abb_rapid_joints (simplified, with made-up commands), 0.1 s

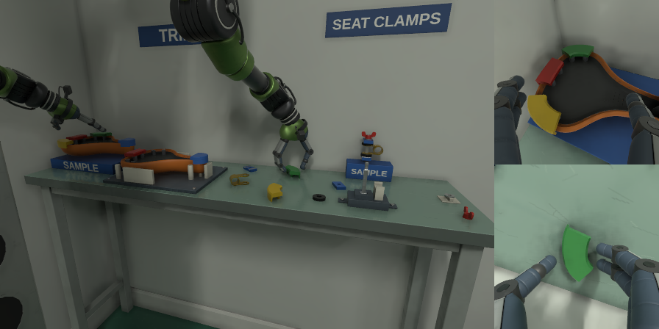R joints 18 21 47 -42 -45 -109, 563 -433 31, 1 -1 -100, -42 91 -1, 51, tips 0 -35 145, 12 33 147, -12 33 146. L joints 21 -17 96 58 -51 32, 510 303 146, 77 26 -58, 24 -96 -12, 126, tips 0 75 145, 12 -74 147, -12 -74 147. Torso joints 813. Base. Camera -316 -476 285, 94 21 -28, 21 -98 0
T_ROB_R: MoveAbsJ [18.0,20.7,47.2,-41.5,-45.4,-108.8], v10, fine, tool0;
T_ROB_R: g_MoveTo 51.5;
T_ROB_R: Set_thumb [0.0,-35.2,145.2];
T_ROB_R: Set_index [11.5,33.3,146.6];
T_ROB_R: Set_middle [-11.5,33.4,146.4];
T_ROB_L: MoveAbsJ [21.0,-17.0,96.2,58.1,-50.6,31.8], v10, fine, tool0;
T_ROB_L: g_MoveTo 126.1;
T_ROB_L: Set_thumb [0.0,75.2,145.4];
T_ROB_L: Set_index [11.5,-74.1,146.5];
T_ROB_L: Set_middle [-11.5,-74.1,146.5];
Set_torso [813.0];
Set_base [0.0,0.0,0.0];

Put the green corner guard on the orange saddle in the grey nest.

T_ROB_R: MoveAbsJ [18.1,22.3,43.3,-42.4,-44.2,-107.3], v200, fine, tool0;
T_ROB_R: g_MoveTo 51.9;
T_ROB_R: Set_thumb [0.0,-35.9,145.1];
T_ROB_R: Set_index [11.5,33.4,146.7];
T_ROB_R: Set_middle [-11.5,32.9,146.9];
Set_base [0.0,0.2,0.0];
